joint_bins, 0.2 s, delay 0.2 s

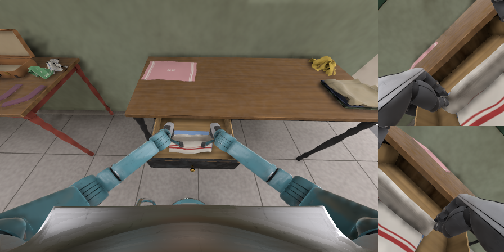R joints 24 22 -49 89 -10 -56 59, 505 -136 766, 16 -1 -99, 99 -1 16, 0, tips 15 41 123, 22 49 125, 6 42 121. L joints 24 16 -49 86 -12 -56 56, 508 100 765, 17 0 -99, -99 2 -17, 0, tips 13 -37 125, 22 -48 125, 5 -48 125. Torso joints 354. Base. Head 0 55. Camera 125 0 1399, 57 0 -82, 0 -100 0

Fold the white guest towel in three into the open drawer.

128 128 128 128 128 128 128 0 128 128 128 128 128 128 128 128 128 128 128 128 129 128 128 128 0 128 128 128 128 128 128 128 128 128 128 128 128 128 128 128
